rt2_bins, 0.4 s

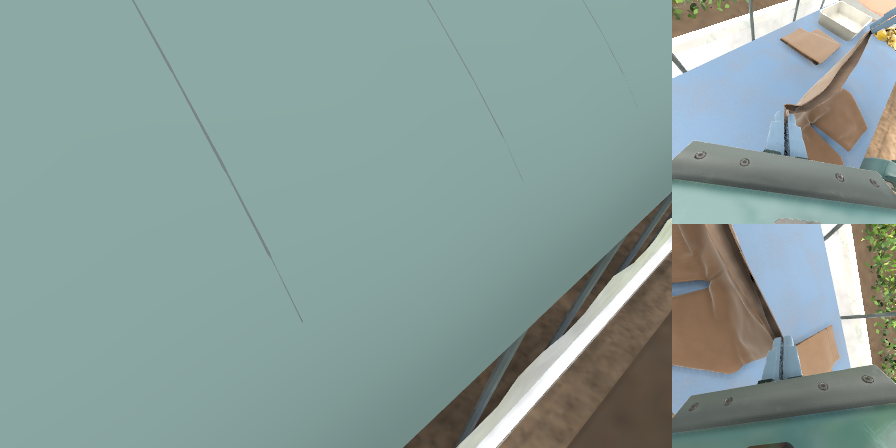R 498 -176 288, 52 17 -84, 86 -11 51, 2. L 502 184 275, 43 -66 -61, -84 -53 -2, 3. Base. Camera 1344 -1074 1065, -57 49 -66, 64 77 2

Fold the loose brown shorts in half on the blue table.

0 96 127 162 139 136 131 255 100 126 155 127 127 112 255 128 128 128
